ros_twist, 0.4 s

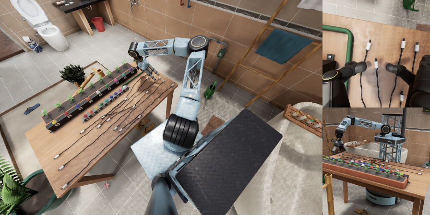R 733 -230 67, 0 -28 -96, -96 -27 8, 47, tips 0 -36 158, 30 122 159, 0 34 160, -30 125 157. Base. Camera -8 163 829, 39 -30 -87, -61 -79 0

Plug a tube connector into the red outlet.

twist: {linear: {x: -0.026, y: 0.016, z: -0.035}, angular: {x: 0.06, y: 0.03, z: 0.31}}
gripper: {position: 0.048}
thumb: {thumb_x: 0.000, thumb_y: 0.000, thumb_z: 0.000}
index: {index_x: 0.000, index_y: 0.000, index_z: 0.000}
middle: {middle_x: 0.000, middle_y: 0.000, middle_z: 0.000}
ring: {ring_x: 0.000, ring_y: 0.000, ring_z: 0.000}
cmd_vel: {linear: {x: 0.000, y: 0.000}, angular: {z: 0.000}}
